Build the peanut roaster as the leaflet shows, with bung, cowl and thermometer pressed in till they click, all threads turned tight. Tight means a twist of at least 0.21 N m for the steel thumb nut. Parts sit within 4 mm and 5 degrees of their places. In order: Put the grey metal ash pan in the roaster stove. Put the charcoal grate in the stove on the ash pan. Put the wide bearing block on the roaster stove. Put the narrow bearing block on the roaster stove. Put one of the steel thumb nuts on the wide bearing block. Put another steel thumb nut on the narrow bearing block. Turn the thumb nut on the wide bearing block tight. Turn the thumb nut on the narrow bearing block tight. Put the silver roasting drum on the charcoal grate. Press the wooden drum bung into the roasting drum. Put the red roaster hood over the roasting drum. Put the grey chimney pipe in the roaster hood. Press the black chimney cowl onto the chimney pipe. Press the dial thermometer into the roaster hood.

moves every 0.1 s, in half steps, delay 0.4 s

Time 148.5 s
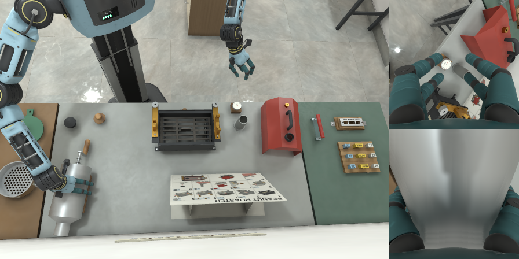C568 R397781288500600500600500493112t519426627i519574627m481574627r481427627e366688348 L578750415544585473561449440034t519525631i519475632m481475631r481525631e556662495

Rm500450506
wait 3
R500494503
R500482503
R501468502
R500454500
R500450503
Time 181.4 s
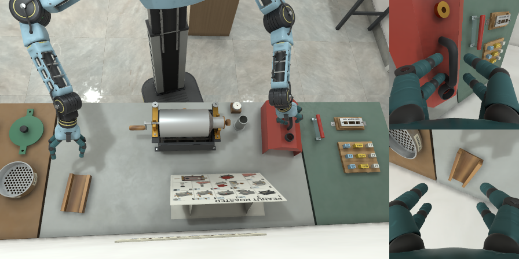C568 R399750318480580443591536519079t518452631i519547631m481547631r481453631e386668411 L630757365556583497583444496027t519520631i519477631m481479631r481521631e599691440

Lt500494500i500505500m500501500r500494500
Lt500499499i500505500r500494500
Li500502500r500497500
Lt500487494i500516493m500519492r500485493
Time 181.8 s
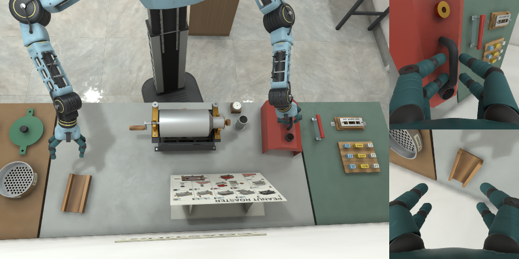C568 R399750318480580443591536519079t518452631i519547631m481547631r481453631e386668411 L630757365556583497583444496015t519513632i519482631m481484632r481515631e599691440

Lt500477488i500530483m500534481r500471482
Lt500471483i500539473m500542471r500462471
Lr500463472
hold
L500496503r500464473
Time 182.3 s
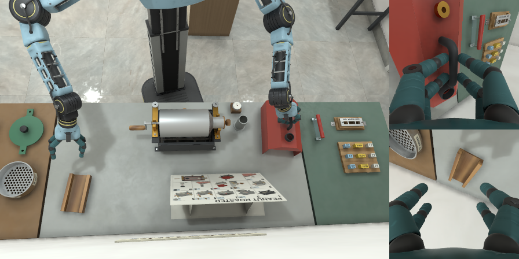C568 R399750318480580443591536519079t518452631i519547631m481547631r481453631e386668411 L630757365556583497583444496009t519511631i519486631m481485631r481510631e599691440

L500486503t500473484
L500474503
L500460503
L500456503
L498456504
L500466503
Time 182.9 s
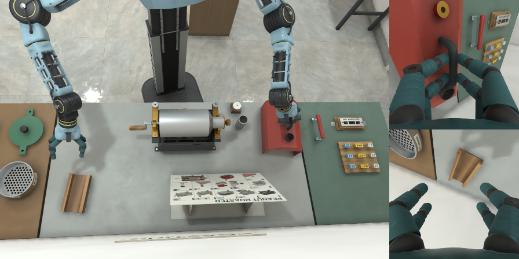C568 R400750317480580443591536519079t518452631i519547631m481547631r481453631e386668411 L630757365556583497583444496007t519509630i519486631m481486631r481509631e600690441

L500478503
L500490503
hold
hold
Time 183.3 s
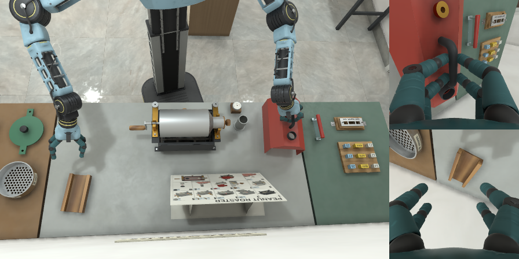C568 R400750318480580443591536519079t518452631i519547631m481547631r481453631e386668411 L630750365556583497583444496007t519509630i519486631m481486631r481509631e602688442

L498496504
hold
hold
hold
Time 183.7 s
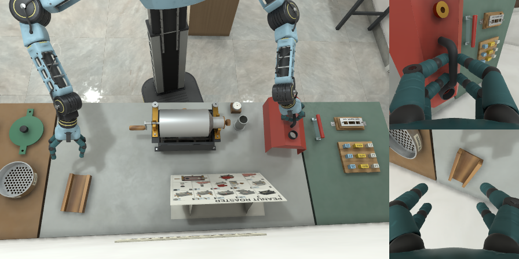C568 R400750317480580443591536519079t518452631i519547631m481547631r481453631e386668411 L630749365556583497583444496007t519509630i519486631m481486631r481509631e602688442

L498494504
hold
hold
L498496504
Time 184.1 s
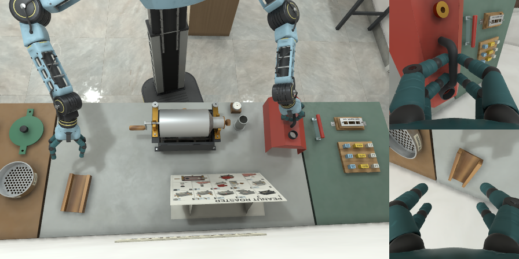C568 R400750318480580443591536519079t518452631i519547631m481547631r481453631e386668411 L630749365556583497583444496007t519509630i519486631m481486631r481509631e602688442

Lt500474485i500538473
hold
L494490502
L487482500
L470464499500504500500
L450444492500510500500
L429422489500520500500
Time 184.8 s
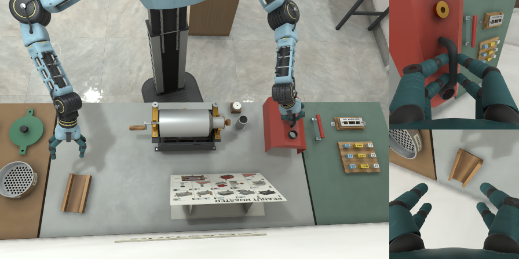C568 R400750317480580443591536519079t518452631i519547631m481547631r481453631e386668411 L630749365556583497583444496007t519510630i519486631m481486631r481509631e602688442

L410406486500530500500
L401396483500540500500
L394394481500546500500
L393394480500550500500
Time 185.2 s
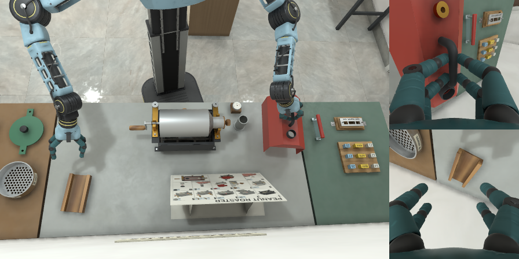C568 R400750317480580443591536519079t518452631i519547631m481547631r481453631e386668411 L624742364556583495583444493007t519509630i519486631m481486631r481509631e603687442

L390396477501550502500
L389398475501550502500
L384402476500552500500
L383406480500552500500
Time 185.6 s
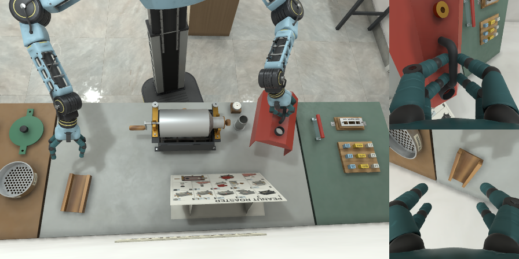C568 R399750318480580443591536519079t518452631i519547631m481547631r481453631e386668411 L606725360553583482578444474007t519509630i519486631m481486631r481509631e605683441

L378414484500552500500
L370424490500552500500
L365438497500552500500
L360454504498552501500t500475486i500539472r500464472
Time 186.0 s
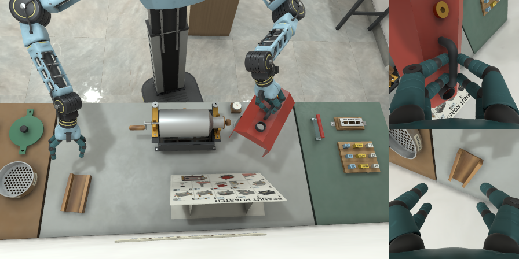C568 R399750317480580443591536519079t518452631i519547631m481547631r481453631e386668411 L586708355545583467567444451007t519509630i519486631m481486631r481509631e602678435

L357470512500552503500
L355482516501552502500
L355492519501552502500
L360498519500550500500
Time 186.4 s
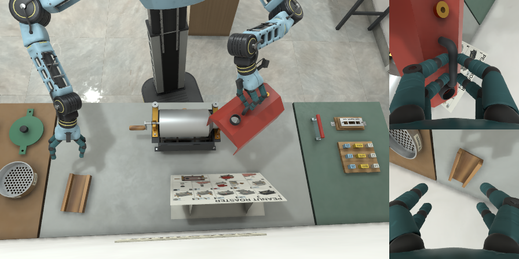C568 R399750317480580443591536519079t518452631i519547631m481547631r481453631e386668411 L563696352533583455548444432007t519509630i519486631m481486631r481509631e595674428

L369504520498546501500
L389510519498540501500
L413520517500532503500
L441530513500522503500
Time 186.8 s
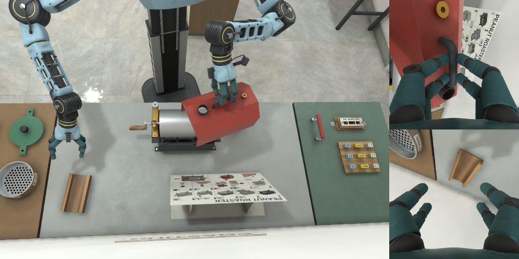C568 R399750317480580443591536519079t518452631i519547631m481547631r481453631e386668411 L537694354517583448525445420007t519510631i519486631m481486631r481509631e586674422

L465544508
L484552506500506500500
L497558505
L501558504
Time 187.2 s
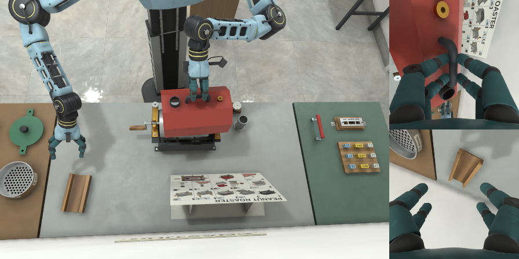C568 R399750317480580443591536519079t518452631i519547631m481547631r481453631e386668411 L518697356505583445506445417007t519510631i519486631m481486631r481509631e580675420

L502560506
L502560506
L501560504
L501558504
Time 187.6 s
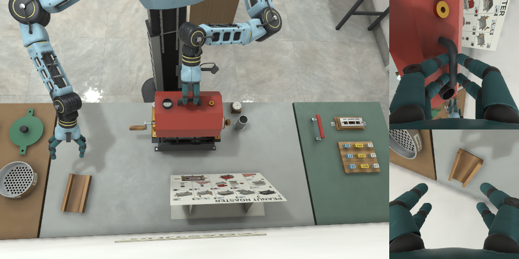C568 R399750317480580443591536519079t518452631i519547631m481547631r481453631e386668411 L514707356503584445503445417007t519510630i519486631m481486631r481509631e579680421

L501550504
L502540506
L502526506
L502514506
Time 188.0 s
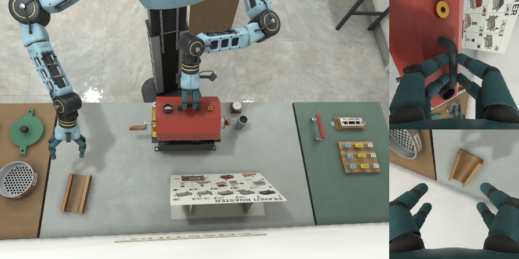C568 R399750317480580443591536519079t518452631i519547631m481547631r481453631e386668411 L514718356503583445503445417007t519510630i519486631m481486631r481509631e579684423

hold
hold
hold
hold
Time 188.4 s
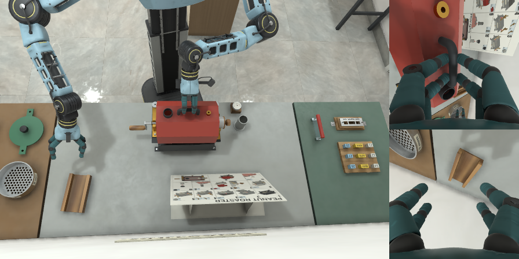C568 R399750317480580443591536519079t518452631i519547631m481547631r481453631e386668411 L514726356503583445503445417007t519510630i519486631m481486631r481509631e579687425

hold
Lt500476487i500539471m500541471
L504494505
hold
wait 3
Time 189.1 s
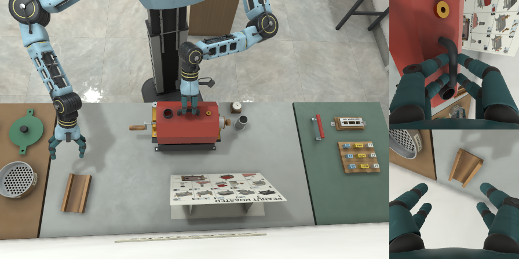C568 R399750317480580443591536519079t518452631i519547631m481547631r481453631e386668411 L515726356502583445503445417007t519510631i519487631m481486631r481509631e580687425

L501498504
L499502506500498503500
L499504506
L501506504
L503506503500500500500
L503508503
